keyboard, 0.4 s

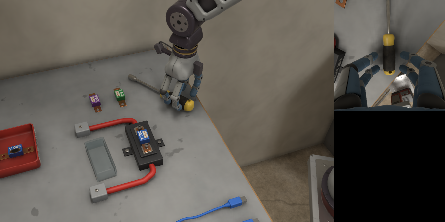R 38 680 750, -4 100 3, 61 0 79, 48, tips 18 -32 147, 18 32 146, -18 32 147, -18 -32 147. Base. Camera 715, 0 70 71, 100 0 0

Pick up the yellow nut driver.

> f14 k1 l1
